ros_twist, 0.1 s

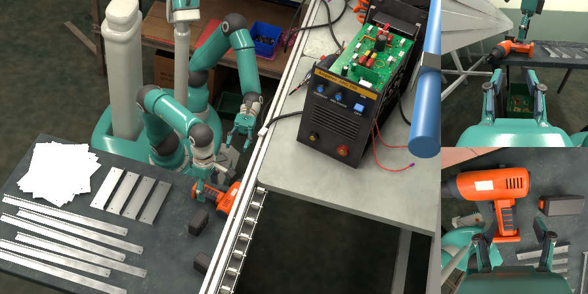R 305 -489 749, 15 -4 -99, -26 -97 0, 72. L 339 -241 709, -1 -100 0, -100 1 0, 48. Camera 581 -1707 2342, -13 66 -74, 96 27 6

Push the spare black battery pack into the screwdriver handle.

right_twist: {linear: {x: 0.022, y: -0.208, z: 0.037}, angular: {x: -0.12, y: -0.42, z: -0.13}}
right_gripper: {position: 0.072}
left_twist: {linear: {x: 0.000, y: 0.000, z: 0.000}, angular: {x: 0.00, y: 0.00, z: 0.00}}
left_gripper: {position: 0.048}
